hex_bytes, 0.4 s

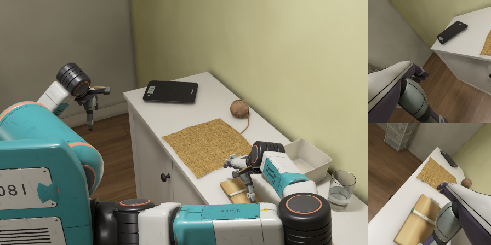R 155 904 987, 0 100 0, -37 0 93, 93, tips 15 -37 105, 21 131 99, 4 132 103, -13 133 99, -32 124 77. L -305 772 1179, 0 100 0, 6 0 -100, 93, tips 15 10 122, 21 -103 119, 4 -105 123, -13 -106 119, -28 -102 98. Camera 953, -1 56 83, 100 1 0

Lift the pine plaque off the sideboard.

7D98329688457FD7FE0008008008008008008008008008008008008008008008008007F9804800800800000800800800800800800800800800800800800800800800
